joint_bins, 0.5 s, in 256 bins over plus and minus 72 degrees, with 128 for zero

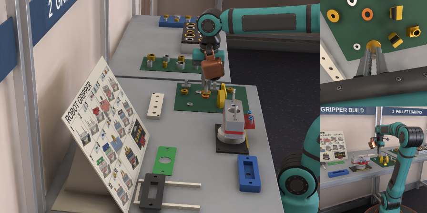R joints 24 -23 122 0 81 -103, 393 -149 87, 0 -1 -100, -98 19 0, 11. Camera 729 1506 798, -9 -90 -43, -100 9 3

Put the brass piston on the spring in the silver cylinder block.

104 122 118 128 145 158 0
